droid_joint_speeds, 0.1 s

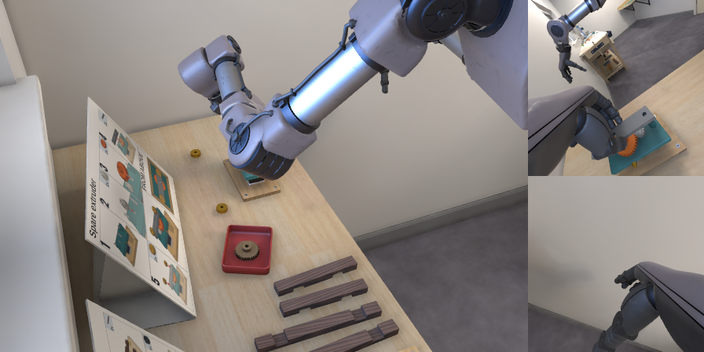R joints 30 -15 62 161 56 -171, 636 -9 973, 0 0 -100, 100 0 0, 96, tips 15 -12 123, 26 105 124, 5 106 125, -16 106 122, -40 102 103. L joints 8 35 89 72 -90 -78, 427 388 972, 0 -1 -100, -18 98 0, 21, tips 15 -28 124, 22 -63 125, 5 -63 125, -12 -42 56, -28 -40 51. Torso joints 719. Base. Camera -570 559 1720, 75 -15 -65, -20 -98 0

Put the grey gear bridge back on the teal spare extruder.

[0.00, 0.00, 0.00, 0.00, 0.00, 0.00, 0.00, 0.000, 0.000, 0.000, 0.000, 0.000, 0.000, 0.000, 0.000, 0.000, 0.000, 0.000, 0.000, 0.000, 0.000, 0.000, 0.02, -0.05, -0.07, -0.05, 0.01, -0.05, 0.94, 0.000, 0.000, 0.000, 0.000, 0.000, 0.000, 0.000, 0.000, 0.000, 0.000, 0.000, 0.000, 0.000, 0.000, 0.000, 0.000, 0.000, 0.000, 0.00]
